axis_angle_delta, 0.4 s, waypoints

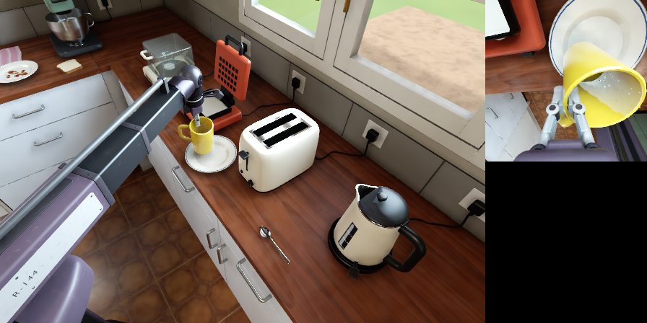R 193 774 143, -6 8 -100, 62 -78 -10, 4. Camera 508 31 815, -13 65 -75, 98 18 -1

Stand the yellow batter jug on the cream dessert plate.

position: 2.7 0.3 0.0; rotation: -0.77 -0.61 -0.18 7.6; gripper: 0.0
